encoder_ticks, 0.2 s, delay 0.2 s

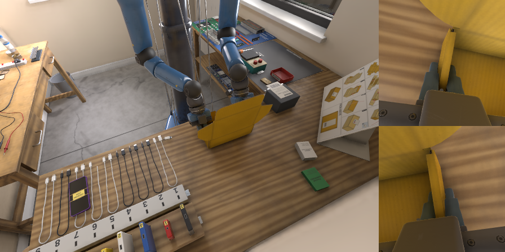R joints -23 -10 100 -15 -61 29, 468 -105 26, 53 -1 -84, -3 -100 -1, 13. L joints -21 -10 102 -12 -62 23, 474 109 42, 54 -1 -84, -1 -100 1, 14. Torso joints 732. Base. Camera 882 -307 688, -59 19 -78, 38 92 -6
1788,1938,3181,1882,1356,2375,13,1814,1938,3212,1916,1342,2310,14,732,0,0,2048

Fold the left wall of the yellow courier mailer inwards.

1789,1942,3162,1880,1365,2379,8,1814,1943,3216,1912,1326,2314,8,731,0,0,2048
